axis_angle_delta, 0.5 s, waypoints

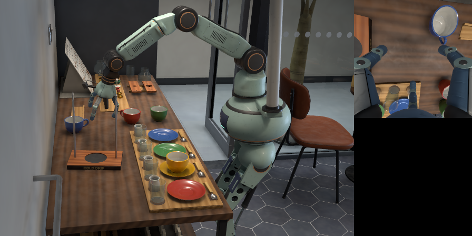R 667 116 138, 27 -8 -96, -33 -94 -1, 118, tips 0 -67 147, 58 33 147, -58 33 146. Base. Camera 499 1905 834, -9 -92 -37, -100 8 5

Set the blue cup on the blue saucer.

position: 11.7 -8.4 -1.0; rotation: 0.23 -0.42 -0.88 27.0; gripper: 11.9; thumb: 0.0 0.0 0.0; index: 0.0 0.0 0.0; middle: 0.0 0.0 0.0
base: 0.0 0.0 0.0
